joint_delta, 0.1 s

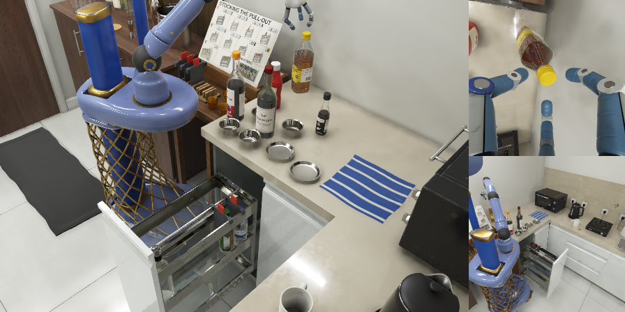R joints -46 40 -3 46 4 74 -4, 517 461 802, 22 26 -94, 64 69 34, 58, tips 0 -37 147, 32 19 146, -32 18 147. Torso joints 579. Base. Camera 980 -1163 1480, -33 69 -65, 90 43 1

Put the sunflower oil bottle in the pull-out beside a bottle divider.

R504509501500501491496499t500500500i500500500m500500500 B500500500
